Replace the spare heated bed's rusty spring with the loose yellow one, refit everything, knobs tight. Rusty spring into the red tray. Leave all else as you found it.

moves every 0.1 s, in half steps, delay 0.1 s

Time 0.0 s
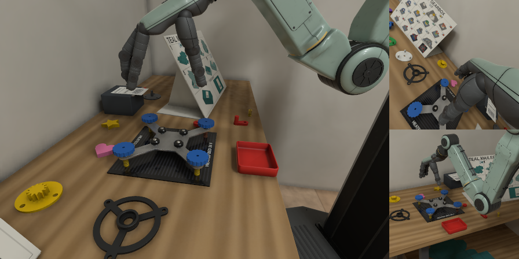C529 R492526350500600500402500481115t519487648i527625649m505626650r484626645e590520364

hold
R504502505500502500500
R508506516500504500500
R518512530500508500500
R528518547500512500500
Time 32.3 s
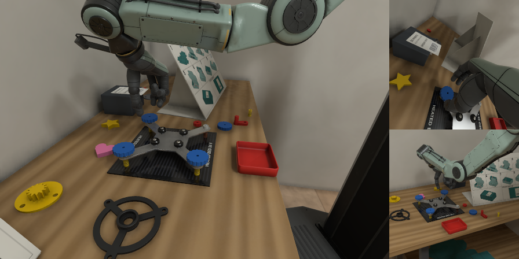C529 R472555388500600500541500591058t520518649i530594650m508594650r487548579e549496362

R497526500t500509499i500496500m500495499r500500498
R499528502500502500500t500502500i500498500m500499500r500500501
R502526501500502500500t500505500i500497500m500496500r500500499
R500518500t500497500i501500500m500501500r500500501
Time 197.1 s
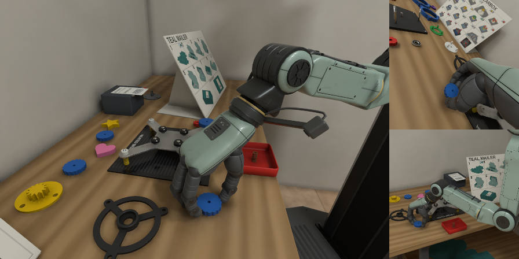C529 R514573317500600500408500462040t519525648i530584650m508584650r487548577e619525365

R498496499500496500500i499491498m499490497r500500497
R498488499500490500500m500490497r500500497
R499476502500480500500r500500497
R500464500500468500500r500501497
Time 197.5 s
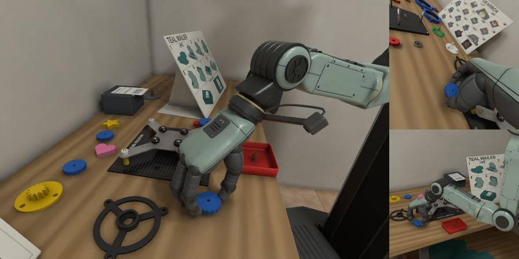C529 R514572317500600500409500459039t520526648i530584649m508584650r487548574e619525365

R500450500500456500500r500501497
R499440502500446500500
R496440509498440499500t501519496r500501497
R494446523500438497500
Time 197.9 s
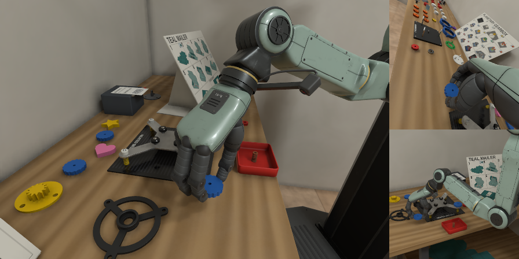C529 R514561318499600500427500432039t520526648i530584649m508584650r487549570e614524364

R490456542501436498500
R486466561501436498500r500502499
R483478572500440497500
R482486573500446497500
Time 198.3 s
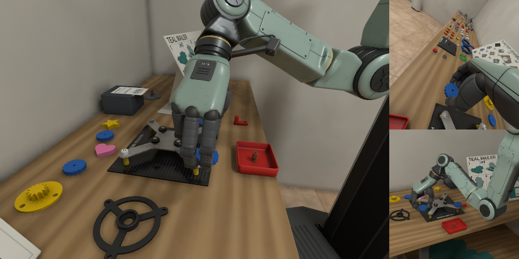C529 R512552326499600500467500406039t520526648i530584649m508584650r487550568e599522364

R484492560500458497500
R490496542501472498500
R495498524501484498500
hold
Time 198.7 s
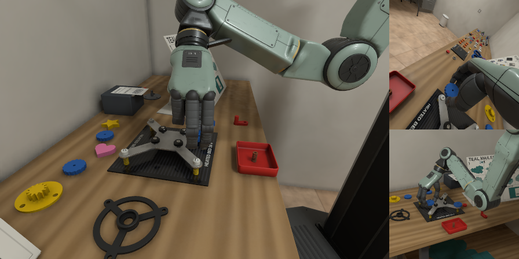C529 R508549339499600499500499400039t520526648i530584649m508584650r486552568e586519367

hold
R500500500503500500500
hold
hold
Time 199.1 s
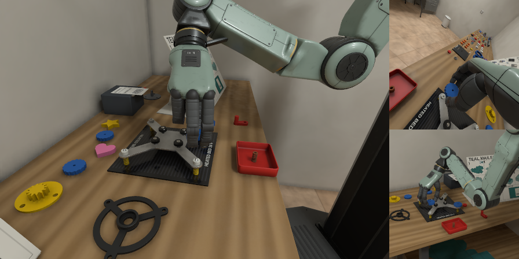C529 R508549340500600500502500400039t520526648i530584649m508584650r486552568e584518367

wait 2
R500510500500492500500
R499522502500482500500
R497534500500472500500
R497540500500466500500t500518496
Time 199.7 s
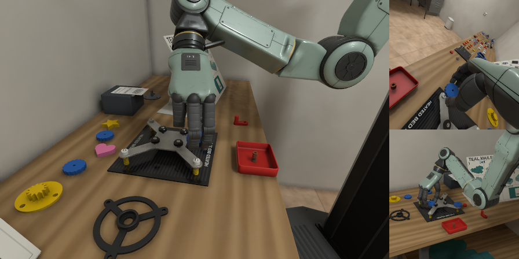C529 R508551340500600500506500400039t520526648i530584649m508584650r486552568e583518367

R500536500500472500500
R500528500500482500500
R500520500
R500514500
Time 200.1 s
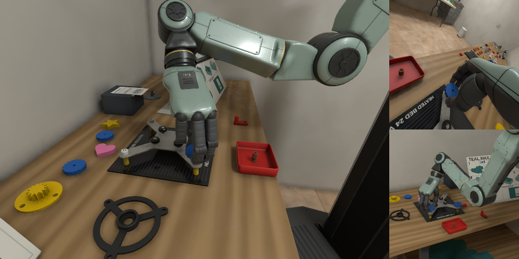C529 R508560340500600500528500404039t519526648i530584649m508584650r486552568e579516367

R500510500
R500506500500502500500
R500502500500512500500
R500502500500528500500
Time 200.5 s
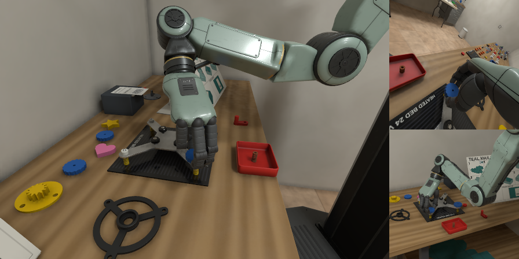C529 R508562340500600500528500404039t519526648i530584649m508584650r486552568e579516367

R500502500500556500500
R499502502500584500500
R500502500500592500500
R502502501502588501500
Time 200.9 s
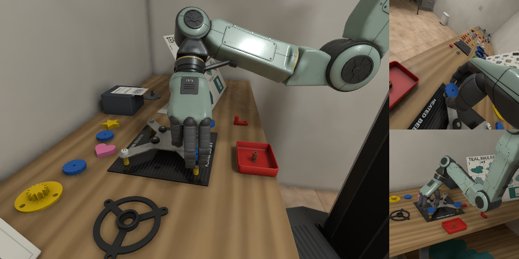C529 R508562340501600500489500401039t519526648i531584649m508584650r486552568e590520367

R502502501502582501500
R502502501500574503500
R502502501499570502500
R502502501500568500500
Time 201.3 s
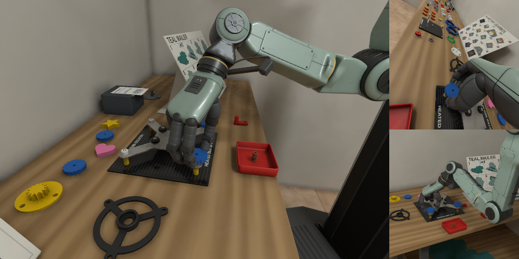C529 R508562340500600500433500425039t519526648i531584649m508584650r486552568e608524366

R502502501502564501500
R502502501502560501500
R502502501500560500500
R502502501500560500500
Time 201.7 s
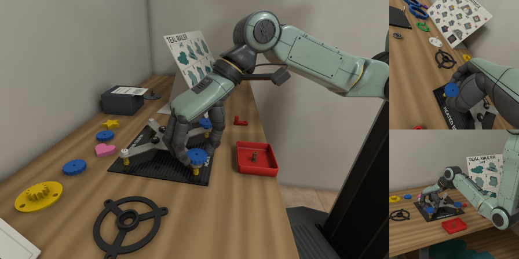C529 R508562340500600500408500460039t518526648i531584649m508584650r486552568e617525365

R502502501500558500500
R502502501500558500500t502518497m500489497
R502502501503558500500
R502502501501560498500
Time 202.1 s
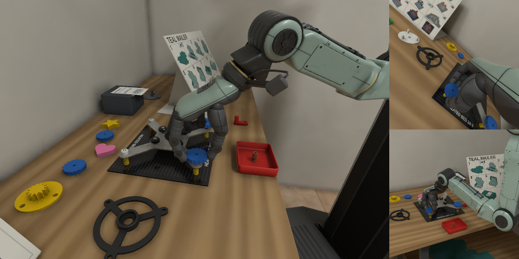C529 R508562340500600499400500509039t519526648i531584649m508584650r486552568e619525365

R502502501501564498500
R503502500501566498500
R503504500501570498500
R500504500500578500500
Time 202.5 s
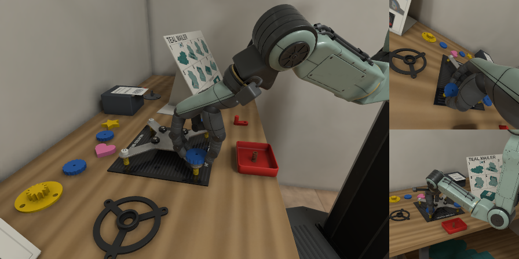C529 R508562340500600500416500554039t520526649i531584649m508584650r486552568e612524362

R501502498501580498500
R501498498501562498500
R501496498500540497500
R503494500498520499500
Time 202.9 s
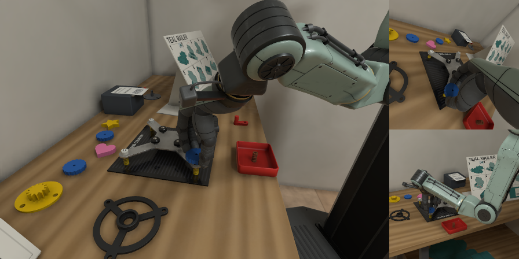C529 R508562340499600500457499590039t520526649i531584649m508584650r486552568e600522355

hold
hold
hold
R498498499500498500500t501515497i499493499m500491497
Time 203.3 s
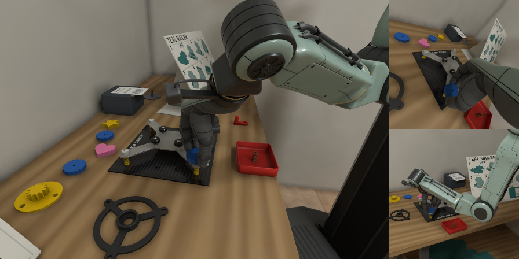C529 R508561340500600500465500594039t520526649i531584650m508584650r486552568e597521353

Rt500506499i500497499m500497499
R498498499t500499500i500501500m500501500
R498498499500494500500
R498488499500466500500t500499500i500501500
R500478500501436498500i500501500m500501500
